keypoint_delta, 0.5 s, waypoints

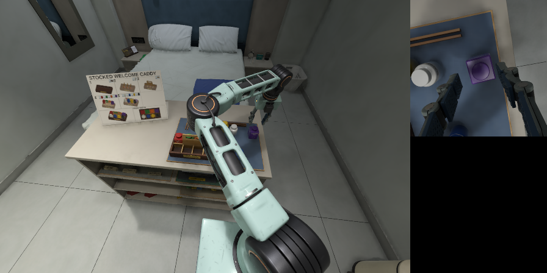R 280 563 585, 0 99 16, 100 1 -4, 56. Base. Camera 1480, 0 76 64, 100 0 0

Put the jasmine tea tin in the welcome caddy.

R500541498516501502489500504 B500500500
